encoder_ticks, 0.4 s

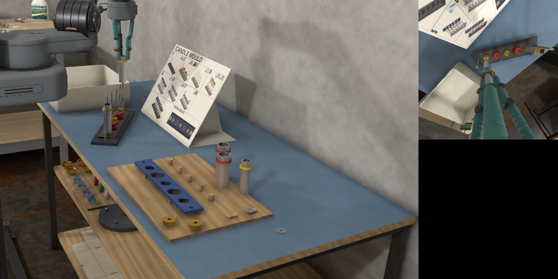R joints -9 -45 53 58 -24 82 34, 494 418 244, 1 0 -100, -4 -100 0, 24. Torso joints 868. Base. Camera -215 -1425 693, 48 80 -37, 87 -50 5
1940,1532,2652,2707,1777,2977,2433,24,868,0,0,2048

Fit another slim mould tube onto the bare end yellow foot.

1979,1476,2735,2741,1828,2831,2502,15,868,0,0,2048
